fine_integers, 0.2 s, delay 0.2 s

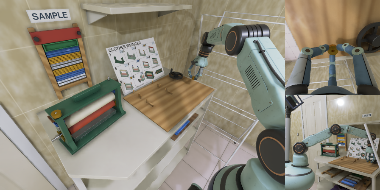R 453 -469 75, 4 10 -99, 82 -57 -2, 23, tips 0 -19 146, 18 10 146, -17 9 146. Base. Camera 102 371 524, 57 -56 -60, -68 -73 3
45264,-46869,7468,-27244,-14170,-1306,2329,0,-1896,14612,1820,1022,14583,-1674,919,14634,0,0,0

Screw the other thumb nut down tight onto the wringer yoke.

46266,-39551,11710,-23521,-20362,-1193,771,0,-743,14062,321,174,13834,-122,119,13783,1,-11,1
